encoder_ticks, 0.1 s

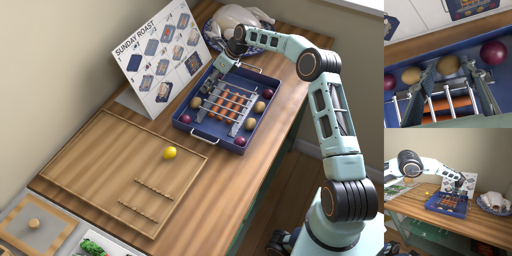R joints 56 62 28 59 -2 51 -41, 620 -399 39, 40 16 -90, 0 -98 -18, 51. Torso joints 352. Base. Camera 130 609 1148, 31 -55 -78, -87 -49 0
2688,2752,2371,2716,2028,2633,1578,51,352,0,0,2048

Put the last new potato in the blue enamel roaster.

2688,2755,2371,2715,2028,2632,1578,62,352,0,0,2048
